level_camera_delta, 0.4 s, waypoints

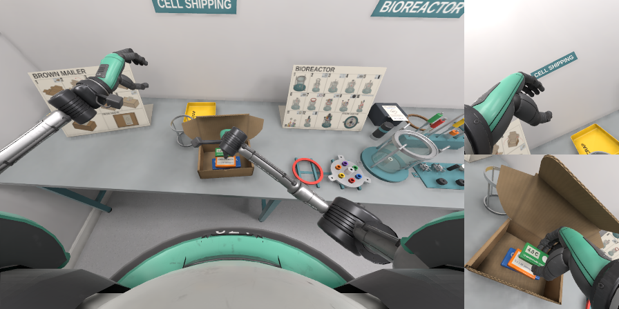R -27 513 369, -5 100 4, -5 -4 100, 35, tips 15 16 124, 21 66 126, 4 67 125, -12 67 122, -27 63 109. L -288 270 498, 32 59 74, -6 79 -61, 50, tips 15 -15 124, 21 -79 125, 4 -80 125, -12 -80 121, -28 -82 109. Base. Head 0 54. Camera 625, 0 83 56, 100 0 0

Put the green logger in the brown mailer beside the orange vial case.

R500533500500500500485t500514498i500493499m499496499r500498500 L500500500500500500499t500500500i500500500r500500500l500500500 B500500500
